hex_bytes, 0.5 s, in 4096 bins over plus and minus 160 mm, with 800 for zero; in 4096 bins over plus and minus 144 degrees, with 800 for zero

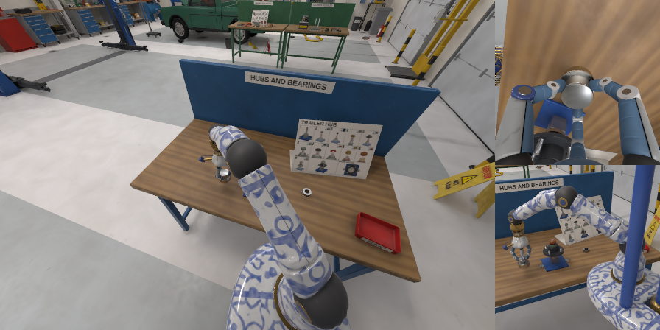R -121 664 537, 0 100 -1, 35 1 94, 41, tips 0 -29 145, 24 14 145, -25 15 145. Base. Camera 759, 0 75 67, 100 0 0

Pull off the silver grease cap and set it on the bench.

81B7F6A44800800800D13800800800800800800800800800800800800
